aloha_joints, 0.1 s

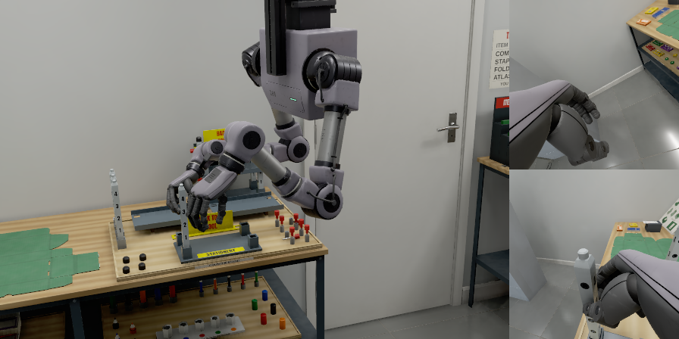R joints -24 -3 128 24 -57 19, 376 -163 1035, 17 61 -77, 97 -22 3, 13, tips 15 33 124, 22 60 125, 5 60 125, -12 43 56, -28 40 51. L joints 13 12 127 11 -102 7, 480 310 1185, 0 0 -100, -100 0 0, 38, tips 15 -21 124, 23 -73 125, 5 -73 125, -13 -74 122, -34 -74 109. Torso joints 661. Base. Camera 977 1534 1738, -43 -85 -31, -88 47 -4
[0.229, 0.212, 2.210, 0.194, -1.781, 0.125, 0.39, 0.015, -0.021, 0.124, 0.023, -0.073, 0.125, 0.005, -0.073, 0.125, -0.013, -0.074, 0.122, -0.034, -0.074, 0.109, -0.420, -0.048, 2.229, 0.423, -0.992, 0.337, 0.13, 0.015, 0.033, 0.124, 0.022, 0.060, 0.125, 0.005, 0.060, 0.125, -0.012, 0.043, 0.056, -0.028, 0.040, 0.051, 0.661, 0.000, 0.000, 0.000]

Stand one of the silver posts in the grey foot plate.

[0.229, 0.213, 2.210, 0.195, -1.781, 0.125, 0.39, 0.015, -0.020, 0.124, 0.023, -0.073, 0.125, 0.005, -0.073, 0.125, -0.014, -0.074, 0.122, -0.034, -0.074, 0.109, -0.421, -0.049, 2.214, 0.425, -0.978, 0.329, 0.00, 0.021, 0.067, 0.108, 0.020, 0.041, 0.117, 0.005, 0.041, 0.114, -0.012, 0.043, 0.056, -0.027, 0.040, 0.051, 0.661, 0.000, 0.000, 0.000]
